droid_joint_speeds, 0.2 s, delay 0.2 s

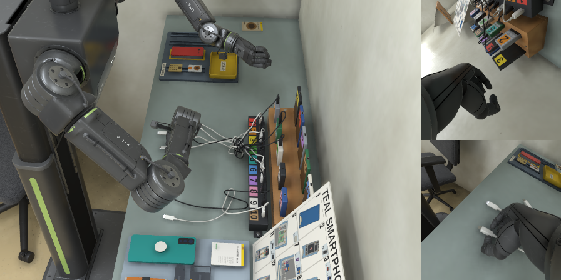R joints 51 21 -97 106 69 -57 -4, 252 54 3, -30 -20 -93, -8 98 -19, 8, tips 14 25 91, 15 54 92, 5 36 63, -9 34 55, -18 33 50. L joints 64 76 -100 114 -69 -30 58, 548 294 191, 96 23 -14, -23 97 0, 6, tips 14 -26 90, 15 -53 92, 5 -37 62, -9 -34 55, -18 -32 50. Torso joints 792. Base. Camera 492 -991 1109, -7 70 -71, 99 11 0

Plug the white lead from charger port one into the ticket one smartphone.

[0.00, 0.00, 0.00, 0.00, 0.00, 0.00, 0.00, 0.96, 0.000, 0.020, 0.001, 0.000, -0.020, -0.001, 0.000, 0.000, 0.000, 0.000, 0.000, 0.000, 0.000, 0.000, 0.000, 0.00, 0.00, 0.00, 0.00, 0.00, 0.00, 0.00, 0.93, 0.000, 0.000, 0.000, 0.000, 0.000, 0.000, 0.000, 0.000, 0.000, 0.000, 0.000, 0.000, 0.000, 0.000, 0.000, 0.000, 0.000, 0.000, 0.00]
